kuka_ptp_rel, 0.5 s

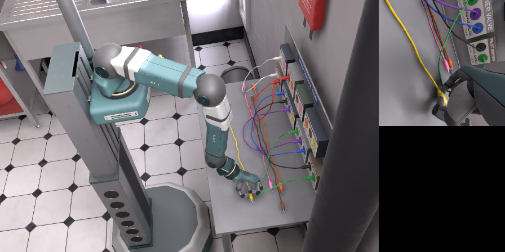R joints 29 89 99 -53 -42, 464 -241 5, 2 -48 -88, 100 5 0, 1, tips 18 35 106, 18 58 107, 7 44 66. Torso joints 900. Camera 326 -975 1359, -4 64 -76, 99 -9 -13

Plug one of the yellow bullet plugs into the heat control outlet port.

PTP_REL {A1 -4.77, A2 -17.25, A3 11.92, A4 11.38, A5 -17.21}
GRIP(0.0)
SET_thumb({thumb_x 0.0, thumb_y -0.2, thumb_z -0.1})
SET_index({index_x 0.2, index_y -0.6, index_z 0.4})
SET_middle({middle_x 0.0, middle_y 1.1, middle_z -2.6})
